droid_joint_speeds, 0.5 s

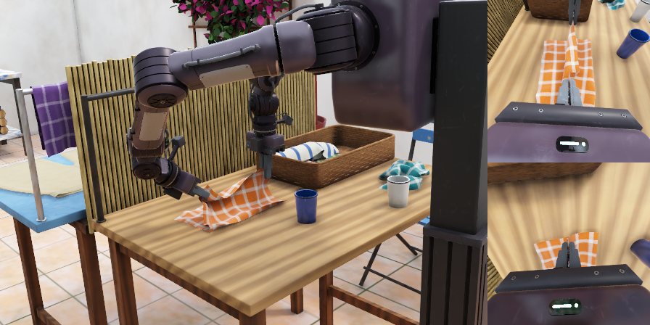R joints 94 25 -123 88 -59 4 71, 500 -132 75, 2 0 -100, -99 13 -2, 2. L joints 80 38 -121 72 -18 46 -136, 533 97 79, -10 -78 -62, -99 14 -2, 2. Torso joints 794. Camera -448 1068 583, 62 -72 -29, -77 -64 -5

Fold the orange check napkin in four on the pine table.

[-0.12, -0.14, -0.03, -0.38, 0.06, 0.11, -0.17, 1.00, -0.14, -0.29, 0.00, -0.51, 0.04, 0.23, 0.02, 1.00, 0.000]
